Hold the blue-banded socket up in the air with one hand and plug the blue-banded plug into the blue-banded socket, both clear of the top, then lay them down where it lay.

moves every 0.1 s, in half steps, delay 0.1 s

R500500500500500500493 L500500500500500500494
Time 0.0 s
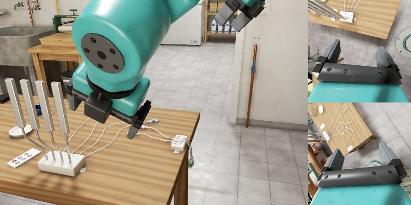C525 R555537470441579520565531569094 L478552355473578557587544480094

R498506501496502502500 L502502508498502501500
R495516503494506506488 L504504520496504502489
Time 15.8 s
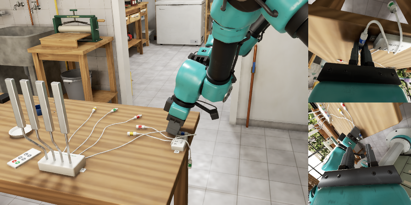C525 R534584471451570448556571543032 L511613444470595513467502406010

hold
hold
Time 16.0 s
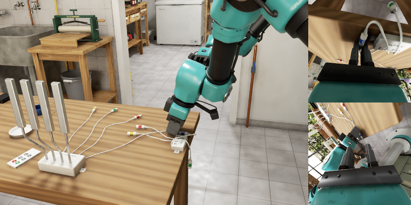C525 R534584471451570448556571543032 L511613444470595513467502406010

L500502500
L498504501
hold
L498504501498500501511
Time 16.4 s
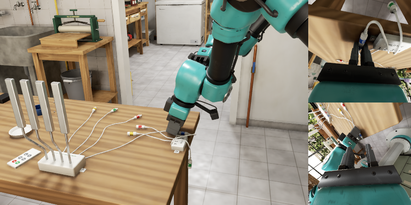C525 R534584471451570448556571543032 L511613444470595513467502406010

hold
hold
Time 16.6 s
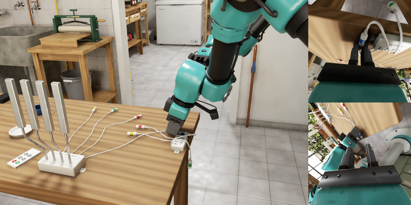C525 R534584471451570448556571543032 L511613444470595512467502406015

hold
hold
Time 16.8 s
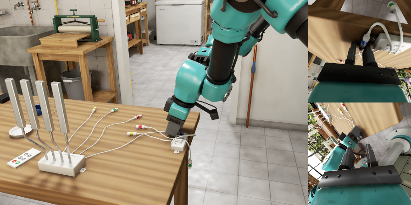C525 R534584471451570448556571543032 L511613444470595512467501406021

hold
L500500500
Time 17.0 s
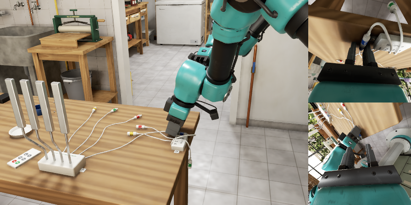C525 R534584471451570448556571543032 L511613444470595512467501406021

L501486497
L502466495
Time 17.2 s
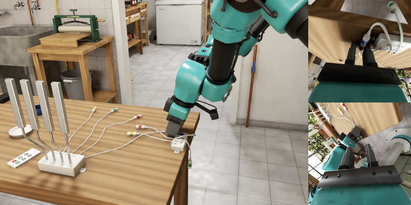C525 R534584471451570448556571543032 L511613444470595512467501406021

L500442487
L497426477502500499511
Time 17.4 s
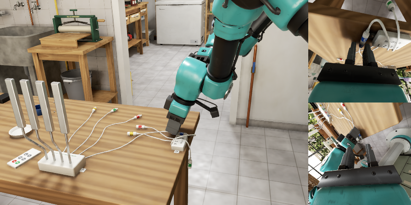C525 R534584471451570448556571543032 L511610443470595512467501406021

L490422465510500497500
L484428454519500492500
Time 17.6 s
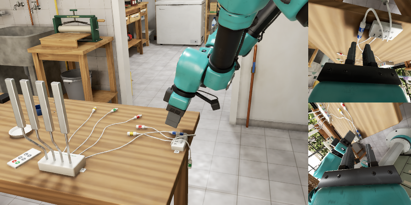C525 R534584471451570448556571543032 L511602441470595513467502406023

L480442454527500490500
L480456459530500488500
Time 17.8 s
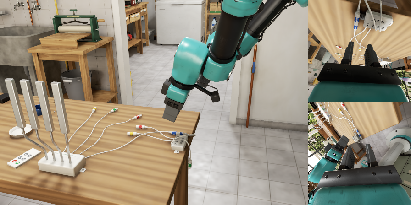C525 R534584471451570448556571543032 L509593436473594519467509406032

L480464459532500487500
L478468460530500488500
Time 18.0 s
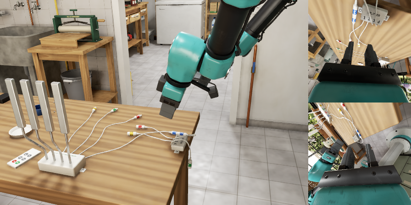C525 R534584471451570448556571543032 L507588431477593530468522408032

L479474461520500491500
L483480468512500496500
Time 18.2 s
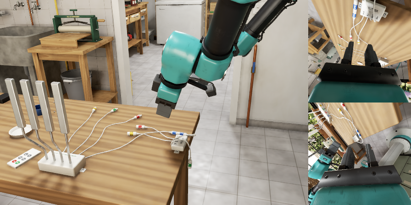C525 R534584471451570448556571543032 L505584427481589540469533411032

L491490484
L495498496502500499500
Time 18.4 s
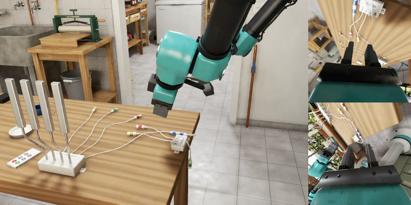C525 R534584471451570448556571543032 L503582423482588545469538413032

hold
L500500500
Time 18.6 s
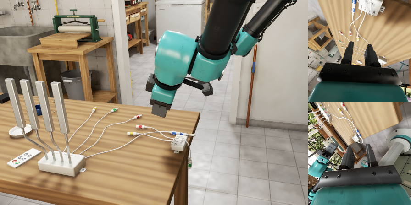C525 R534584471451570448556571543032 L502582422483587545469539413032

hold
hold
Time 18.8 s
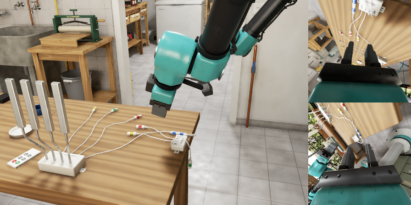C525 R534584471451570448556571543032 L502582422483587545469539413032

hold
hold
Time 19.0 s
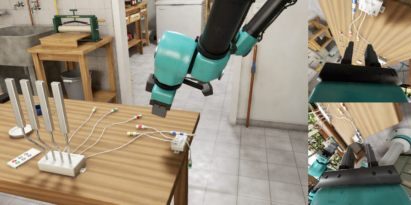C525 R534584471451570448556571543032 L502582422483587545469539413032

hold
hold
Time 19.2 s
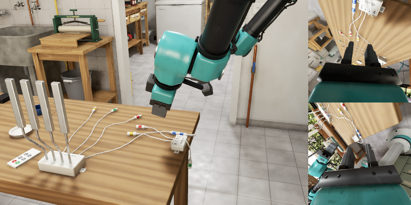C525 R534584471451570448556571543032 L502582422483587545469539413032

hold
hold
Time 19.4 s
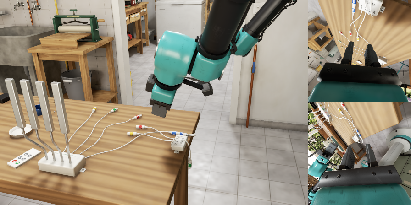C525 R534584471451570448556571543032 L502582422483587545469539413032

done
